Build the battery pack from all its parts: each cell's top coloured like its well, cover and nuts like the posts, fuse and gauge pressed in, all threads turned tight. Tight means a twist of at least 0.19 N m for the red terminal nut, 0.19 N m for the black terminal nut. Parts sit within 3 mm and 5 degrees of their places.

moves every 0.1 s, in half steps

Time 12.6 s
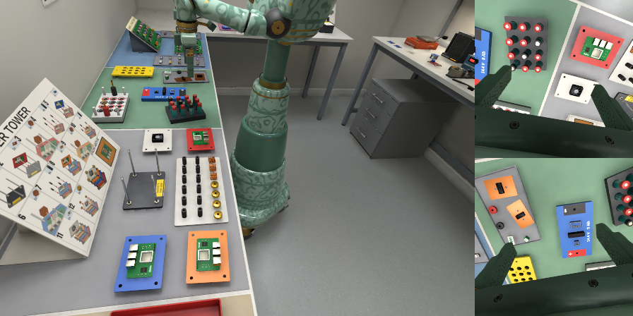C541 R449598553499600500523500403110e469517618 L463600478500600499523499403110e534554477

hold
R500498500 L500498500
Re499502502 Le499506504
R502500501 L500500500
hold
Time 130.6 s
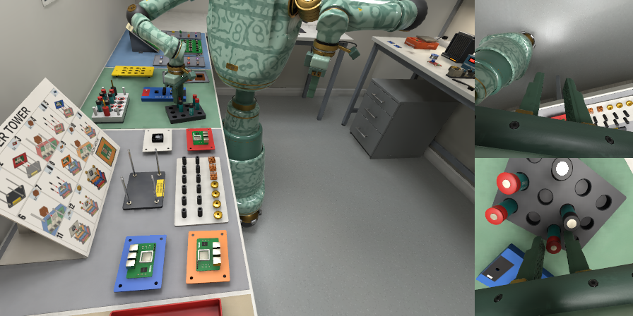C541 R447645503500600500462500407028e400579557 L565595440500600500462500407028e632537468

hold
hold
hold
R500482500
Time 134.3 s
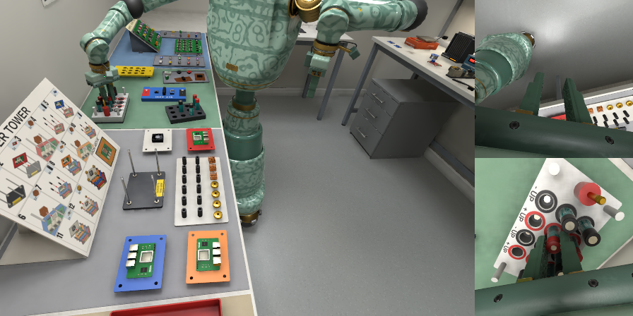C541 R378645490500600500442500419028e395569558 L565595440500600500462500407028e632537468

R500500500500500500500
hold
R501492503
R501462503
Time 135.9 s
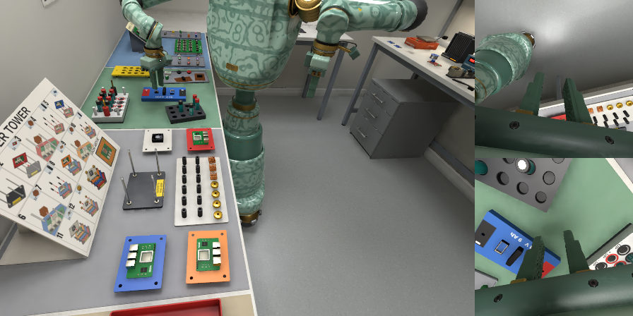C541 R430630502499600500454500411028e393568564 L565595440500600500462500407028e632537468

R613510528501492498500
R612508525501490498500
R608510524501490498500e527522442
R594522521500492500500e528512440
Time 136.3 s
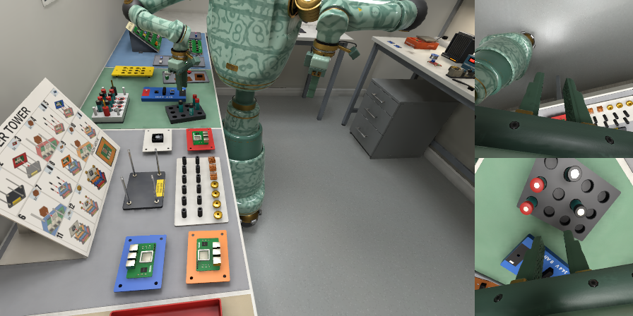C541 R454633507500600500460500408028e398573553 L565595440500600500462500407028e631537468

R572530517e525504447
R543522511501498498500e515502469
hold
hold
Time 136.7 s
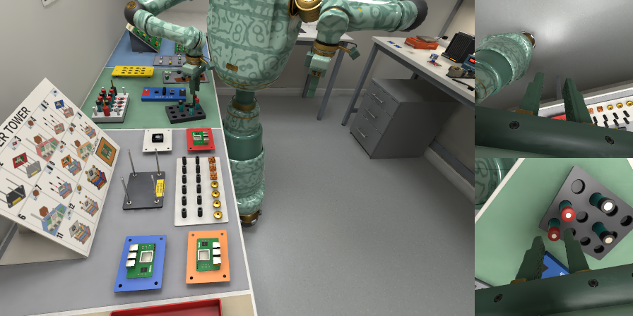C541 R464637510500600500462500408028e402574546 L565595440500600500462500407028e631537468

hold
R499516502500498500500
R499532502
R499538502e504510501
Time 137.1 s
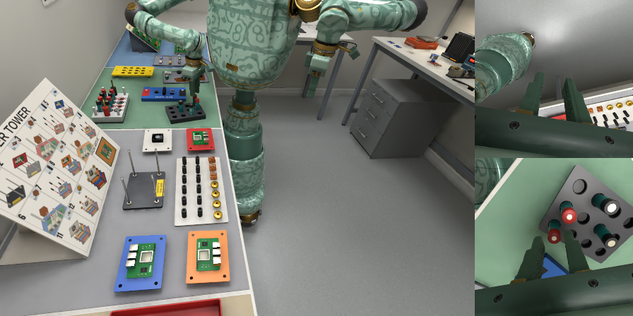C541 R464640510500600500463500407028e402576547 L565595440500600500462500407028e632537468

R500534500e504502495
R500522500e501498496
hold
hold
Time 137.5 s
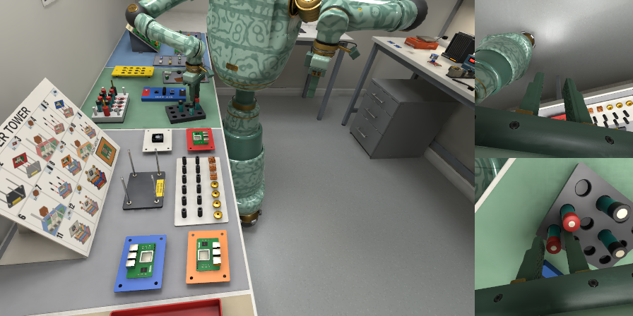C541 R464645510500600500463500407028e403576546 L565595440500600500462500407028e632537468

hold
R500500500500500500481
hold
hold
hold
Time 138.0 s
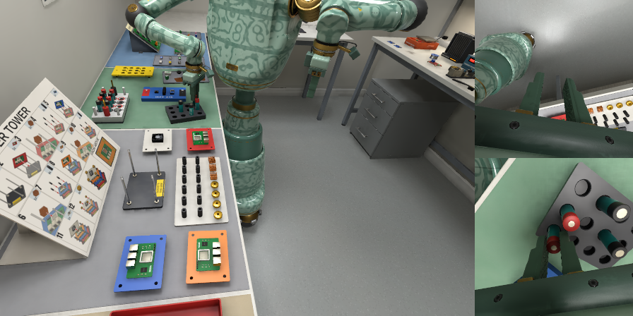C541 R464645510500600500463500407017e403576546 L565595440500600500462500407028e632537468

R500482500
R498452499
R483430500
R458426500500504500500
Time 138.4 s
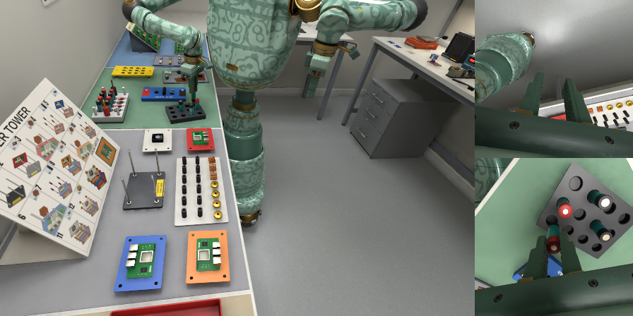C541 R461635510500600500463500407017e400571546 L565595440500600500462500407028e632537468

R430442499500506500500
R410466498500508500500
R399484498500508500500
R397490497500510500500
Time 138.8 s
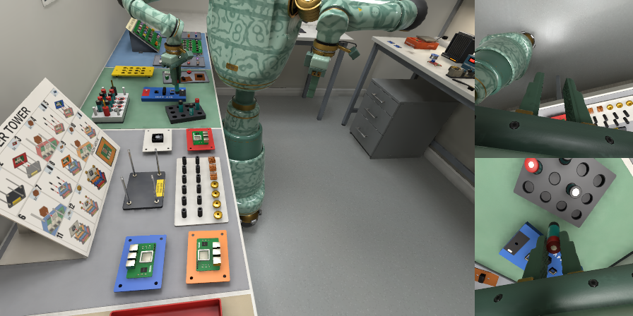C541 R442628509501600500457500410017e392562558 L565595440500600500462500407028e632537468

R397490497499510502500
R397490497499510502500
R397490497500508500500
R397490497500508500500
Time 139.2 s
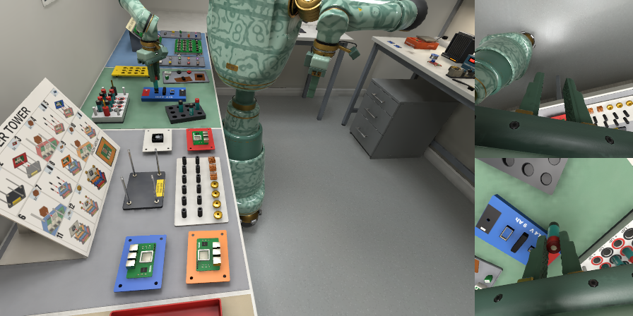C541 R420626508501600500451500413017e389556571 L565595440500600500462500407028e632537468

R399490498500508500500
R398488495499510502500
R398490495501510503500
R397490497502510501500
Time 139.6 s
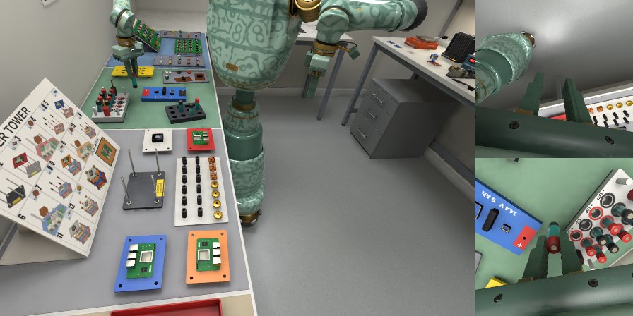C541 R398624508500600500445500416017e388553577 L565595440500600500462500407028e632537468

R405496498500508500500
R420508499499506502500
R447514500499504502500
R477508498
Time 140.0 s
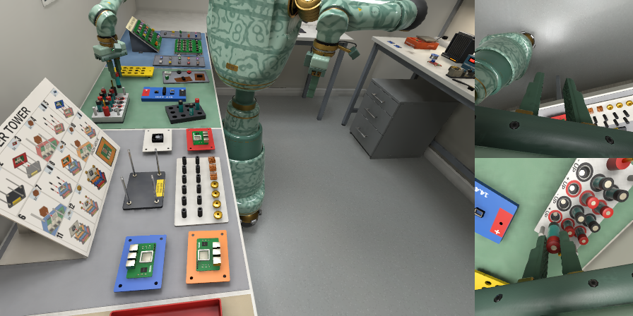C541 R384626507500600500442500419017e388553578 L565595440500600500462500407028e632537468

hold
hold
hold
hold
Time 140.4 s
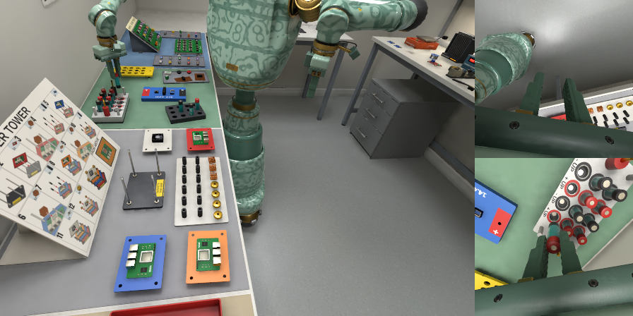C541 R384626507500600500442500419017e388553577 L565595440500600500462500407028e632537468

R500532500
R500562500499500502500
R502570501
R500560500
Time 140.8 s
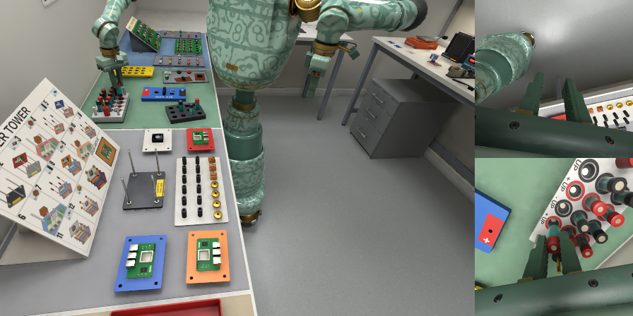C541 R384637507500600500442500419017e389557576 L565595440500600500462500407028e632537468

R501552503
R499542502
R500524500
R500508500
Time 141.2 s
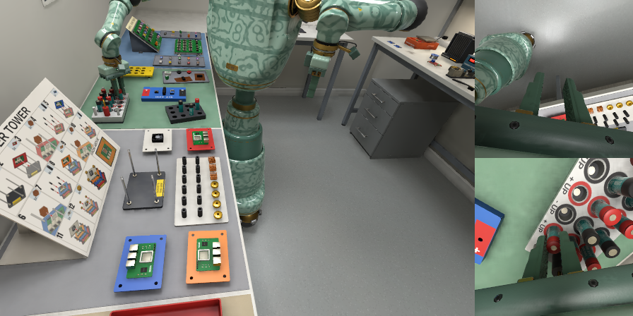C541 R384644507499600500442500419017e390561574 L565595440500600500462500407028e632537468

hold
hold
R500502500500500500511
hold
hold
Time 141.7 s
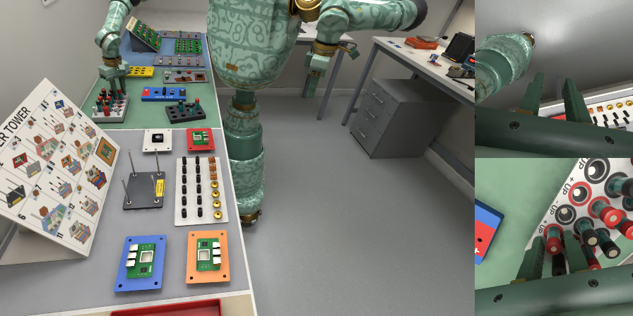C541 R384645507499600500442499418028e390561574 L565595440500600500462500407028e632537468

hold
R501492503
R499466502
R504438499
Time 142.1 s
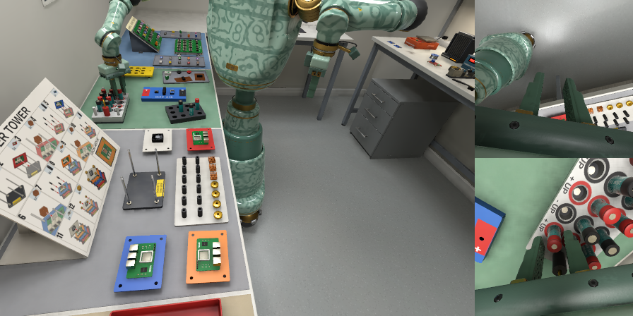C541 R384642507499600500442499419028e389560575 L565595440500600500462500407028e632537468

R525424494500498500500
R550430490501496498500
R577458485501492498500
R593488482500490500500
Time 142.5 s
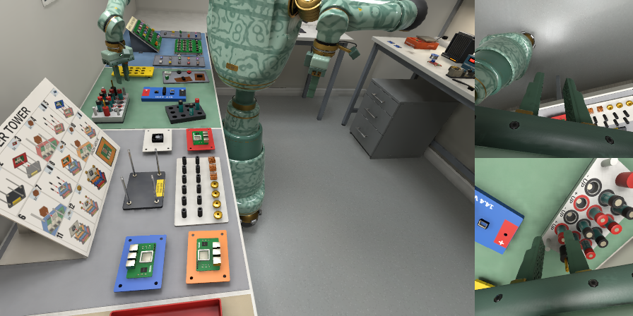C541 R393629505500600499444499417028e388555575 L565595440500600500462500407028e632537468

R602504481500490500500
R604508482501490498500
R604510482503490499500
R605508480500488500500
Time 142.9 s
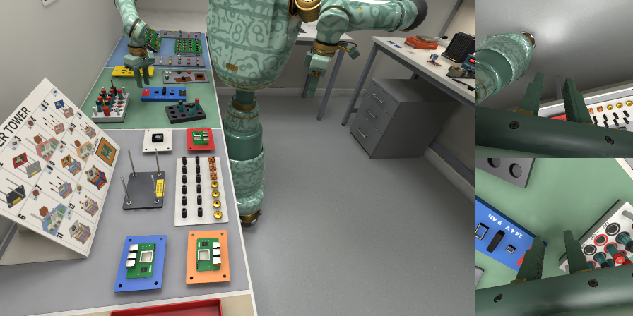C541 R415630501500600500451500413028e390558567 L565595440500600500462500407028e632537468

R603508479500490500500
R602508481501490498500
R602508481501490498500
R600510482500490500500
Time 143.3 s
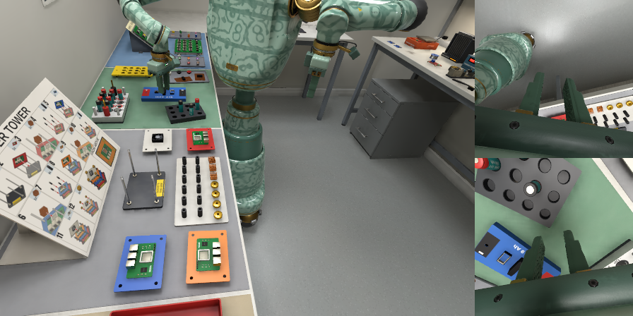C541 R437632497500600500458500409028e394562553 L565595440500600500462500407028e631537468

R584522485498490499500
R563530489
R534522493
R511508498500498500500
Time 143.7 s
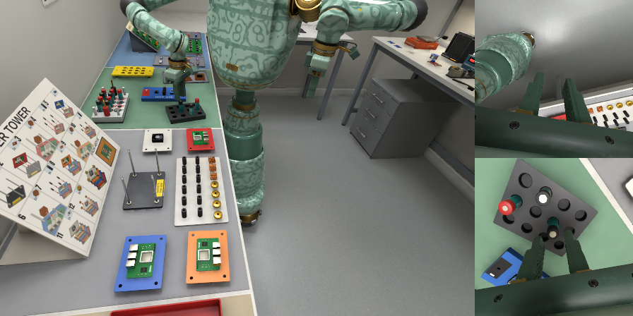C541 R450637494500600500462500408028e400567544 L565595440500600500462500407028e632537468

hold
R499498502
R499500502
R499514502
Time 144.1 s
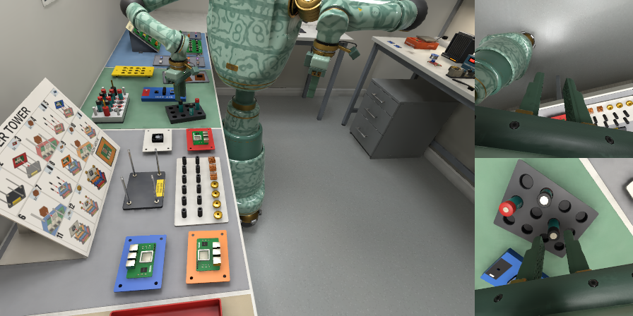C541 R451637494500600500462500407028e400567544 L565595440500600500462500407028e632537468

R499530504
R499538502
R499538502
R502524501
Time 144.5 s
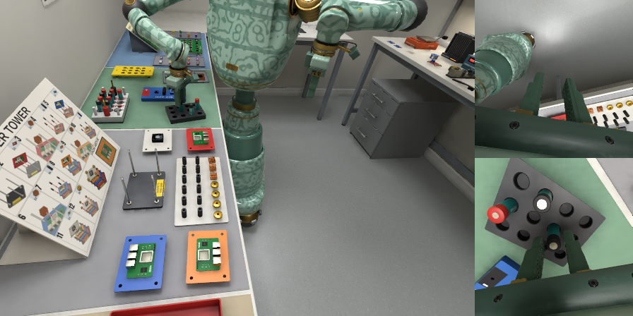C541 R450645495500600500462500407028e401571544 L565595440500600500462500407028e632537468

hold
hold
hold
R497498501500500500481
hold
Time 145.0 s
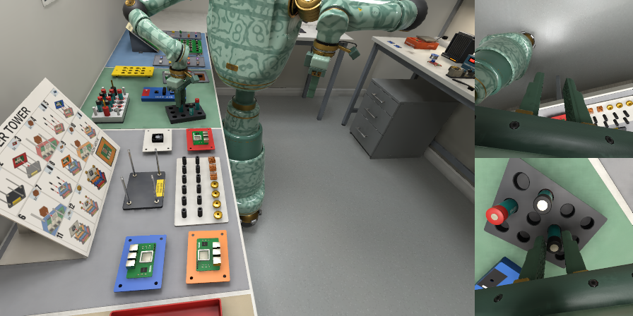C541 R450645495500600500462500407017e401572544 L565595440500600500462500407028e632537468

R500500500
hold
R500480500
R500444500
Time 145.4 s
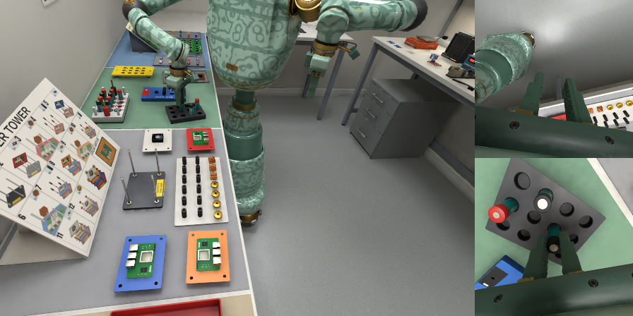C541 R450642495500600500462500407017e401571544 L565595440500600500462500407028e632537468

R482420502500502500500
R452420504500506500500
R420438505501508498500
R397464508501510498500
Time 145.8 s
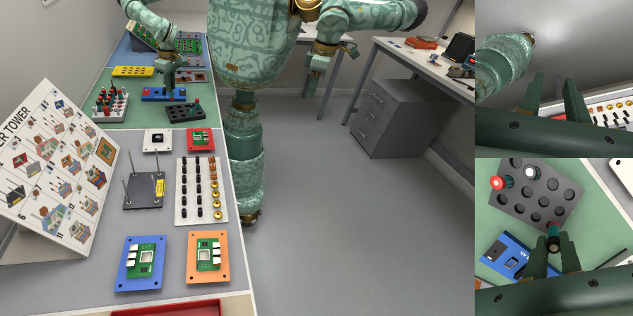C541 R438628495500600500459500409017e395561550 L565595440500600500462500407028e632537468

R387482508500512500500
R385488508501512503500
R385488508499512502500
R387490508500512500500
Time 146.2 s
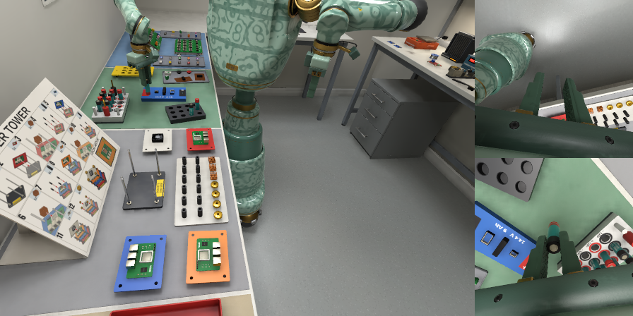C541 R414625497500600500451500413017e390556563 L565595440500600500462500407028e632537468

R387490508500512500500
R385488508499512502500
R393496509499512502500
R408508508500510500500
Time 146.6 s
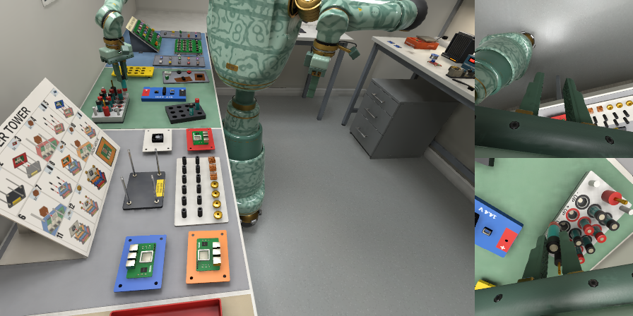C541 R391624499501600500443500418017e389553569 L565595440500600500462500407028e632537468

R437512505
R471508503499502502500
R496502501
hold
